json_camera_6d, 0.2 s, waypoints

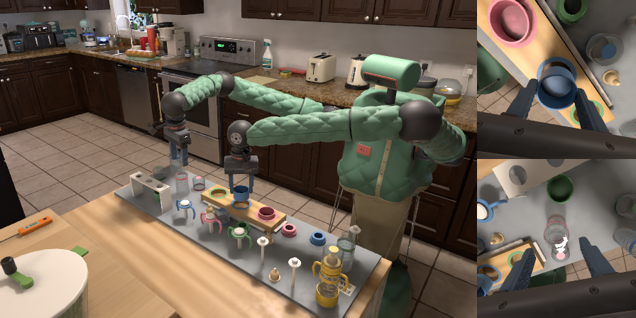R -218 1 1249, 1 89 45, -65 -33 69, 65. L 9 105 1177, 1 89 45, -100 1 0, 55. Base. Camera 721, -1 -89 -45
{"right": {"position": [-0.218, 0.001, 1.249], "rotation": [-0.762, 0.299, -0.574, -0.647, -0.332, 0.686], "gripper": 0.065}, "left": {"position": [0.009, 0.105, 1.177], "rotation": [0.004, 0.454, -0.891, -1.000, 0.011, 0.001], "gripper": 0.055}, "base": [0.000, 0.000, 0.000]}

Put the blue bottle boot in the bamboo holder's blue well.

{"right": {"position": [-0.217, 0.012, 1.254], "rotation": [-0.762, 0.299, -0.574, -0.647, -0.331, 0.686], "gripper": 0.065}, "left": {"position": [0.009, 0.108, 1.179], "rotation": [0.004, 0.453, -0.891, -1.000, 0.010, 0.001], "gripper": 0.047}, "base": [0.000, 0.000, 0.000]}
